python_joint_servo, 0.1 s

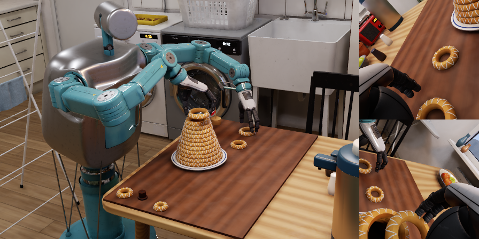R joints 109 24 -75 114 68 -81 55, 504 8 215, 3 2 -100, 82 58 3, 66, tips 15 5 124, 22 85 125, 4 86 125. L joints 84 71 -77 104 88 -46 -10, 557 314 47, 2 -2 -100, -77 64 -3, 93, tips 15 7 124, 21 -100 126, 4 -101 126. Torso joints 165. Base. Camera 1327 -1434 881, -49 78 -39, 86 51 -5
right.servo_j([1.902, 0.421, -1.305, 1.988, 1.187, -1.417, 0.953])
right.gripper.move(0.066)
right.move_thumb(0.015, 0.005, 0.124)
right.move_index(0.022, 0.085, 0.125)
right.move_middle(0.004, 0.086, 0.125)
left.servo_j([1.464, 1.244, -1.346, 1.807, 1.538, -0.806, -0.183])
left.gripper.move(0.093)
left.move_thumb(0.015, 0.007, 0.124)
left.move_index(0.021, -0.100, 0.126)
left.move_middle(0.004, -0.101, 0.126)
torso.move(0.165)
base.move(0.000, 0.000, 0.000)

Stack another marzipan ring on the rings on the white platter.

right.servo_j([1.903, 0.375, -1.326, 2.014, 1.161, -1.428, 1.023])
right.gripper.move(0.051)
right.move_thumb(0.016, 0.023, 0.123)
right.move_index(0.021, 0.074, 0.124)
right.move_middle(0.004, 0.081, 0.124)
left.servo_j([1.467, 1.245, -1.345, 1.810, 1.537, -0.808, -0.181])
left.move_index(0.022, -0.101, 0.126)
left.move_middle(0.004, -0.101, 0.125)
